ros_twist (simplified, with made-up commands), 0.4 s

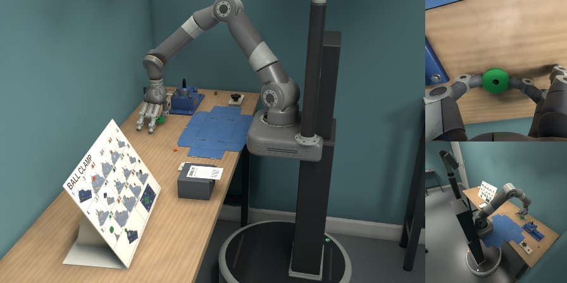R 611 -123 9, 0 0 -100, 22 97 0, 48, tips 0 -38 162, 30 112 167, 0 33 161, -30 113 166. Base. Camera -110 1823 953, 21 -87 -45, -97 -23 -1

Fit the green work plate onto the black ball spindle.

twist: {linear: {x: 0.000, y: -0.002, z: 0.025}, angular: {x: 0.00, y: 0.00, z: 0.00}}
gripper: {position: 0.033}
thumb: {thumb_x: 0.000, thumb_y: 0.000, thumb_z: 0.000}
index: {index_x: 0.000, index_y: -0.016, index_z: 0.011}
middle: {middle_x: 0.000, middle_y: 0.000, middle_z: 0.000}
ring: {ring_x: 0.000, ring_y: -0.018, ring_z: 0.010}
cmd_vel: {linear: {x: 0.000, y: 0.000}, angular: {z: 0.000}}
